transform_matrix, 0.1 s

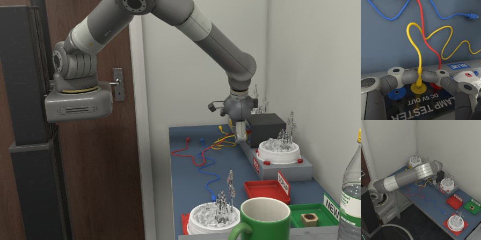R 591 -80 874, 8 34 -94, 11 93 34, 3, tips 0 -17 156, 30 126 155, 0 10 159, -30 126 155. Camera 190 -1255 1303, 16 95 -28, 98 -18 -4
matrix: -0.991 0.112 0.078 0.591 0.132 0.933 0.335 -0.080 -0.035 0.342 -0.939 0.874; gripper: 0.003; thumb: 0.000 -0.017 0.156; index: 0.030 0.126 0.155; middle: 0.000 0.010 0.159; ring: -0.030 0.126 0.155

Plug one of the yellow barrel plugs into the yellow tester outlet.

matrix: -0.990 0.112 0.079 0.595 0.133 0.933 0.335 -0.080 -0.036 0.342 -0.939 0.872; gripper: 0.000; thumb: 0.000 0.003 0.144; middle: 0.000 -0.022 0.135; ring: -0.030 0.126 0.156
